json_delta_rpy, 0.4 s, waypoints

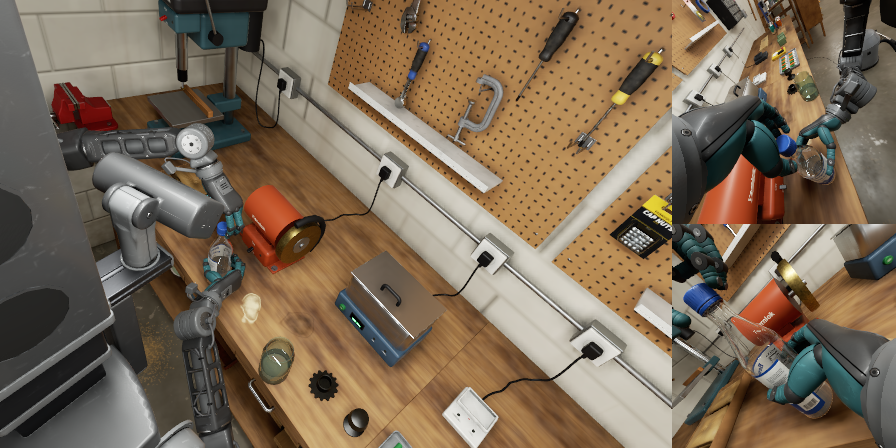R 473 153 87, 49 84 -23, 86 -50 0, 55, tips 16 10 124, 20 80 125, 4 81 126, -13 82 121. L 468 153 233, -1 -1 -100, -5 100 -1, 46, tips 14 -16 124, 25 -78 126, 6 -77 125, -10 -41 64. Base. Camera -29 -335 1002, 67 26 -70, 56 -79 24

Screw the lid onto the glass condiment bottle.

{"right": {"position": {"x": -0.8, "y": 0.4, "z": 0.0}, "rotation": {"roll": 0.3, "pitch": 0.5, "yaw": 0.1}, "grip": 0.42, "thumb": {"thumb_x": 3.6, "thumb_y": 39.7, "thumb_z": -10.1}, "index": {"index_x": 0.1, "index_y": -19.1, "index_z": -4.0}, "middle": {"middle_x": 0.8, "middle_y": -11.5, "middle_z": -2.2}, "ring": {"ring_x": 0.4, "ring_y": -6.1, "ring_z": -0.4}}, "left": {"position": {"x": 0.0, "y": 0.2, "z": 0.0}, "rotation": {"roll": 0.0, "pitch": 0.0, "yaw": 0.2}, "grip": 0.53, "thumb": {"thumb_x": 2.0, "thumb_y": 3.0, "thumb_z": 0.0}, "index": {"index_x": -0.8, "index_y": -2.2, "index_z": -0.4}, "middle": {"middle_x": -0.3, "middle_y": -1.9, "middle_z": 0.3}, "ring": {"ring_x": 0.0, "ring_y": 1.0, "ring_z": 1.2}}, "base": {"forward": -0.1, "left": 0.0, "turn_left": 0.0}}
